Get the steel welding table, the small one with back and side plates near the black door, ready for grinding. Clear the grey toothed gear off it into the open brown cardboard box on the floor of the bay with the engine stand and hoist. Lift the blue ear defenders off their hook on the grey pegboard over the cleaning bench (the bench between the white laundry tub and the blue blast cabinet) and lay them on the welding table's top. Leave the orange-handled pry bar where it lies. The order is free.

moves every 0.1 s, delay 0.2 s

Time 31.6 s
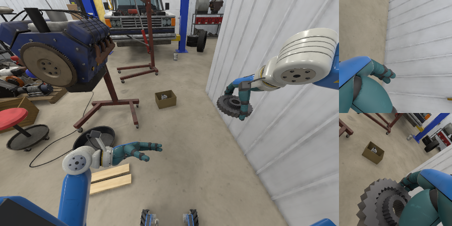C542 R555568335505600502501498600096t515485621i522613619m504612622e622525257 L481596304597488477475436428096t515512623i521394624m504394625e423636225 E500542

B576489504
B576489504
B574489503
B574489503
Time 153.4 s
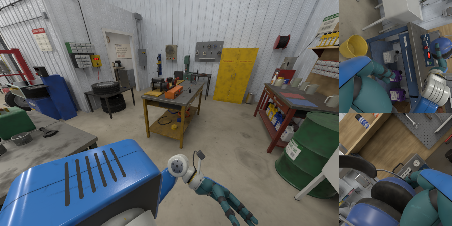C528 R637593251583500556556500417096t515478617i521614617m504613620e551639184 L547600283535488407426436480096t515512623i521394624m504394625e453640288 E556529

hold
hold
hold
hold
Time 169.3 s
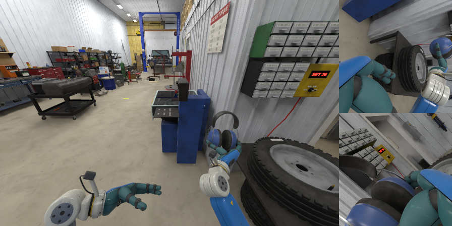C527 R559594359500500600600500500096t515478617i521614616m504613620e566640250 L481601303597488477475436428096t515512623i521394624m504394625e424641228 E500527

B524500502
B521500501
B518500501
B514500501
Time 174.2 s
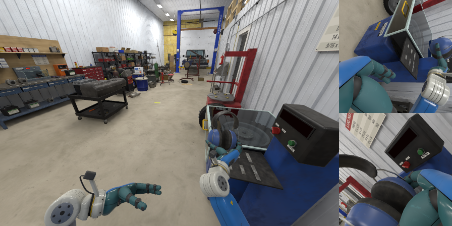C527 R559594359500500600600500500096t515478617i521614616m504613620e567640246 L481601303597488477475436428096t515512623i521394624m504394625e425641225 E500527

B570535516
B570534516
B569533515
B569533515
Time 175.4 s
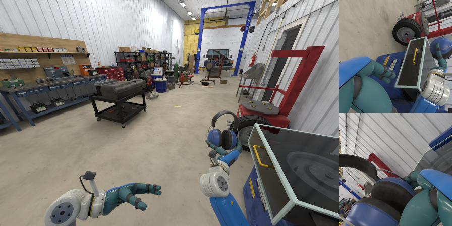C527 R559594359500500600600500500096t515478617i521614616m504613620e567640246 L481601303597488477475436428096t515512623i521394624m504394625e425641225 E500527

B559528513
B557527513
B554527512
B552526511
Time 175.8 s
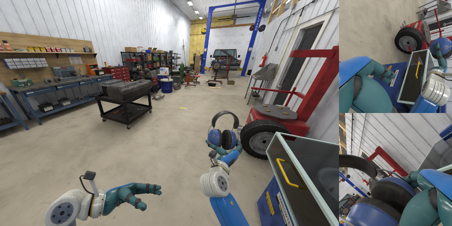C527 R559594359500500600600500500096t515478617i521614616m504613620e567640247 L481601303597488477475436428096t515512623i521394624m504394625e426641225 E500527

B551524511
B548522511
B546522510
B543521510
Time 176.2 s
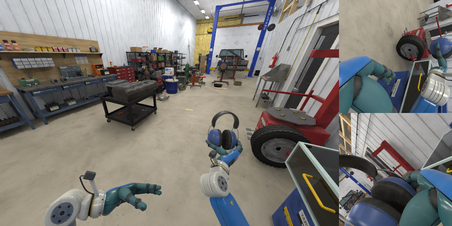C527 R559594359500500600600500500096t515477617i521614616m504613621e567640247 L481601303597488477475436428096t515512623i521394624m504394625e426641226 E500527

Rt499525507 B540520509
B538518508
B536517508
B532515508
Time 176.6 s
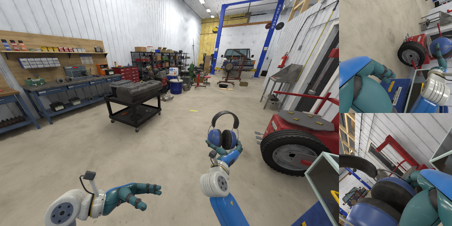C527 R559594359500500600600500500096t515478617i521614616m504613620e567640248 L481601303597488477475436428096t515512623i521394624m504394625e425641226 E500527

B529514507
B527513506
B524512505
B521510504
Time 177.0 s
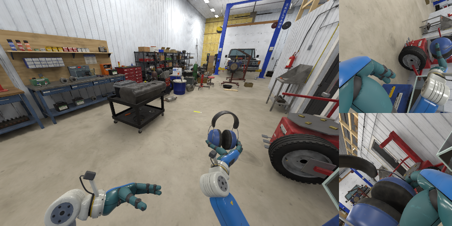C527 R559594359500500600600500500096t515478617i521614616m504613620e567640248 L481601303597488477475436428096t515512623i521394624m504394625e425641226 E500527

B518508504
B515507504
B512506503
B509504502
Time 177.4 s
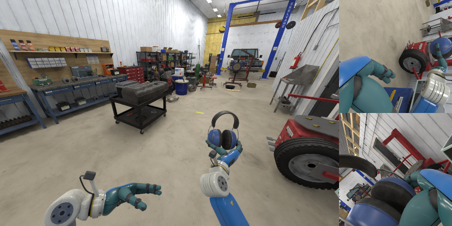C527 R559594359500500600600500500096t515478617i521614616m504613620e567640249 L481601303597488477475436428096t515512623i521394624m504394625e425641227 E500527

B505502501
hold
hold
hold
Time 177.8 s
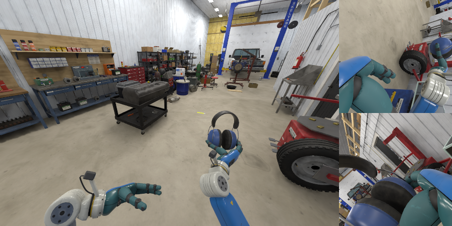C527 R559594359500500600600500500096t515478617i521614616m504613620e566640250 L481601303597488477475436428096t515512623i521394624m504394625e425641228 E500527

hold
hold
hold
hold
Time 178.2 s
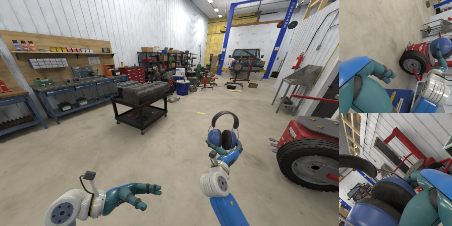C527 R559594359500500600600500500096t515478617i521614616m504613620e566640250 L481601303597488477475436428096t515512623i521394624m504394625e424641228 E500527

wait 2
B502500500
B504500499
B508499498
B512499497
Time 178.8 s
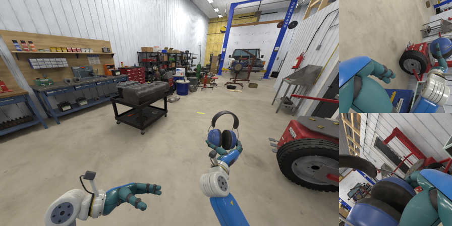C527 R559594359500500600600500500096t515478617i521614616m504613620e566640251 L481601303597488477475436428096t515512623i521394624m504394625e424641229 E500527

B515498496
B518498496
B522498495
B526498494
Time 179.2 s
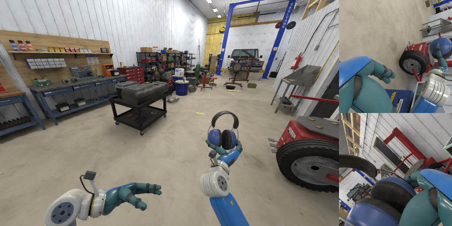C527 R559594359500500600600500500096t515478617i521614616m504613620e566640251 L481601303597488477475436428096t515512623i521394624m504394625e424641229 E500527

B529497493
B532497492
B535497491
B538496491
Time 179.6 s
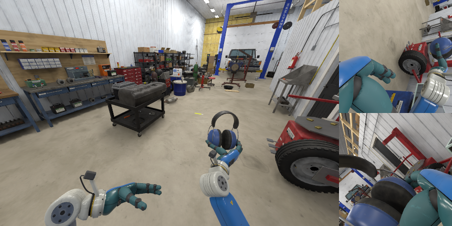C527 R559594359500500600600500500096t515478617i521614616m504613620e566640251 L481601303597488477475436428096t515512623i521394624m504394625e424641229 E500527

B540496490
B544496489
B548496489
Rt501525507i499487504 B550495488
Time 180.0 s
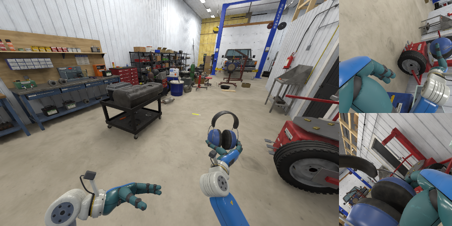C527 R559594359500500600600500500096t515478617i521614616m504613620e566640250 L481601303597488477475436428096t515512623i521394624m504394625e424641228 E500527

B552494487
B555494487
B557494486
B559494485
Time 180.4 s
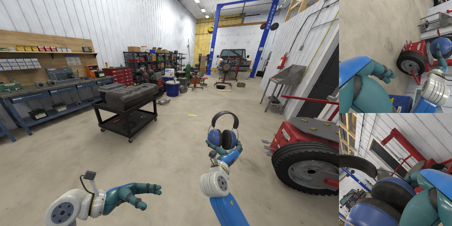C527 R559594359500500600600500500096t515478617i521614616m504613620e566640251 L481601303597488477475436428096t515512623i521394624m504394625e425641229 E500527

B562494485
B563494485
B566493484
B568493484
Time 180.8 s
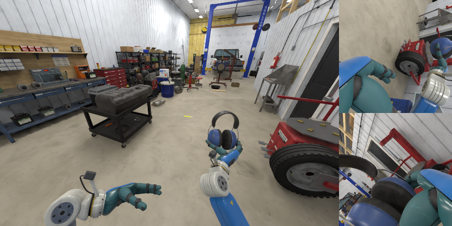C527 R559594359500500600600500500096t515477617i521614616m504613621e566640251 L481601303597488477475436428096t515512623i521394624m504394625e424641229 E500527

B568493483
B571493483
B572492483
B573492482
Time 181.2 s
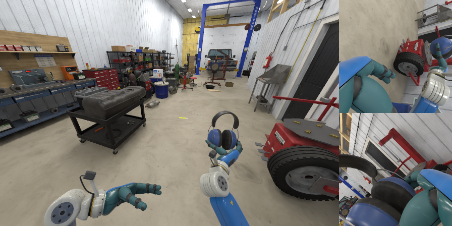C527 R559594359500500600600500500096t515477617i521614616m504613621e566640250 L481601303597488477475436428096t515512623i521394624m504394625e424641228 E500527

B574492482
B575492482
B577492481
B576492481
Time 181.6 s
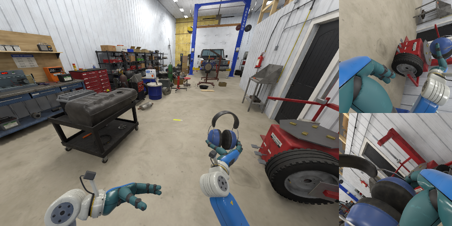C527 R559594359500500600600500500096t515477617i521614616m504613621e566640250 L481601303597488477475436428096t515512623i521394624m504394625e424641228 E500527

Rt499525507 B577492481
B578492481
B577492482
B577492482
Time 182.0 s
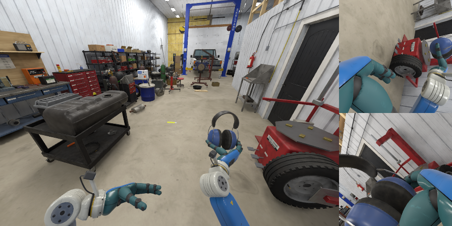C527 R559594359500500600600500500096t515477617i521614616m504613621e566640250 L481601303597488477475436428096t515512623i521394624m504394625e424641229 E500527

B576492481
B577492481
B576492482
B576492482
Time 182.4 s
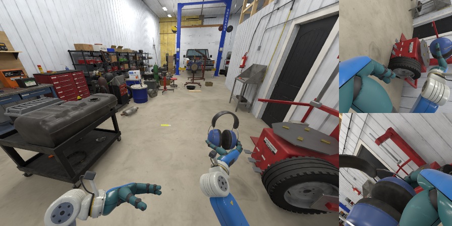C527 R559594359500500600600500500096t515478617i521614616m504613621e566640250 L481601303597488477475436428096t515512623i521394624m504394625e424641228 E500527

B575492482
B573492482
B572492482
B570493483
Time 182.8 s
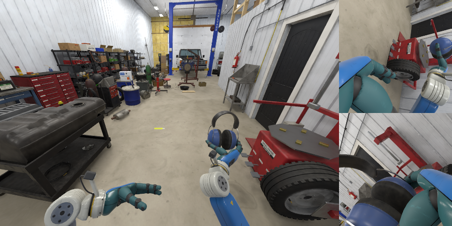C527 R559594359500500600600500500096t515478617i521614616m504613621e566640250 L481601303597488477475436428096t515512623i521394624m504394625e424641228 E500527

B570493483
B568493483
B566493484
B564493485
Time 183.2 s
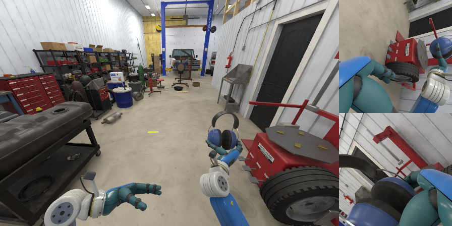C527 R559594359500500600600500500096t515478617i521614616m504613621e566640250 L481601303597488477475436428096t515512623i521394624m504394625e424641228 E500527

B562493485
B561494485
B557494486
B555494487
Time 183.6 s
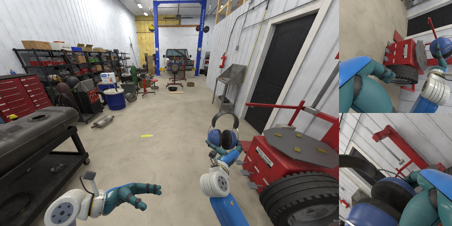C527 R559594359500500600600500500096t515478617i521614616m504613621e566640250 L481601303597488477475436428096t515512623i521394624m504394625e424641228 E500527

B552495487
B550496488
B548495488
B545495489
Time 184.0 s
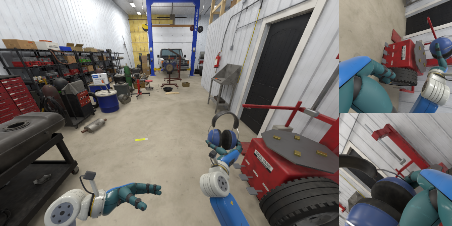C527 R559594359500500600600500500096t515478617i521614616m504613621e566640250 L481601303597488477475436428096t515512623i521394624m504394625e424641228 E500527

B541496490
B539497491
B536497491
B532497492
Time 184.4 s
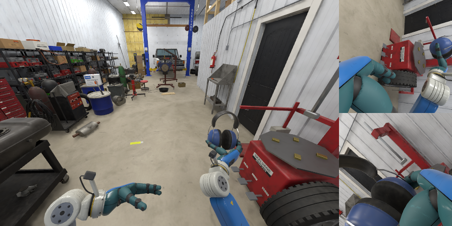C527 R559594359500500600600500500096t515478617i521614616m504613621e566640249 L481601303597488477475436428096t515512623i521394624m504394625e424641227 E500527

B529497493
B526497494
B523498494
B519498495
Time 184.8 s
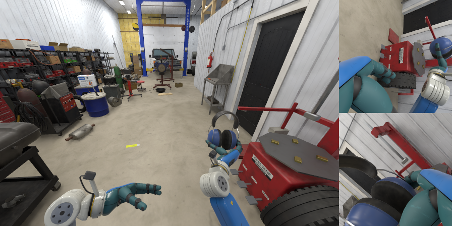C527 R559594359500500600600500500096t515478617i521614616m504613621e566640250 L481601303597488477475436428096t515512623i521394624m504394625e424641228 E500527

B516498496
B513499497
B509500498
B505500499
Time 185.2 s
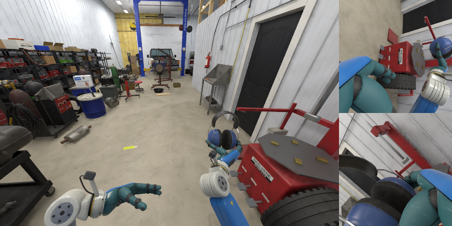C527 R559594359500500600600500500096t515478617i521614616m504613621e566640250 L481601303597488477475436428096t515512623i521394624m504394625e424641228 E500527

hold
hold
hold
hold
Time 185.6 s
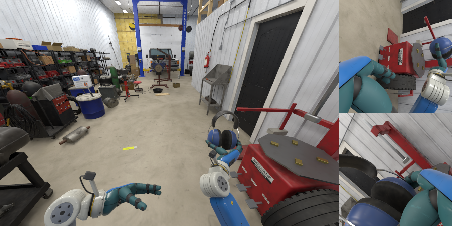C527 R559594359500500600600500500096t515478617i521614616m504613621e566640250 L481601303597488477475436428096t515512623i521394624m504394625e424641228 E500527

hold
hold
B501500500
B503500500
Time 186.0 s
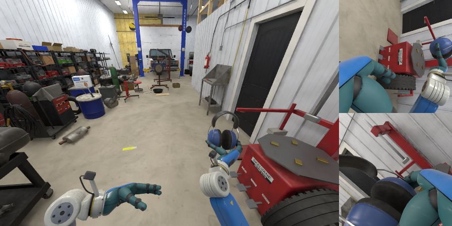C527 R559594359500500600600500500096t515478617i521614616m504613621e566640250 L481601303597488477475436428096t515512623i521394624m504394625e424641228 E500527

B507500500
B510500500
B514500499
Rt498525507i500487504 B517500499
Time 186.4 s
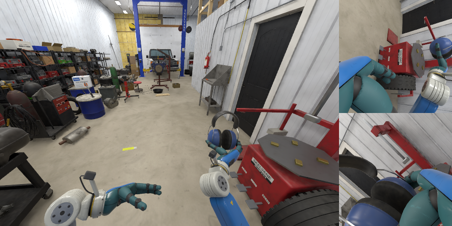C527 R559594359500500600600500500096t515478617i521614616m504613621e566640251 L481601303597488477475436428096t515512623i521394624m504394625e424641229 E500527

B521500499
B524500499
B527501499
B530501500
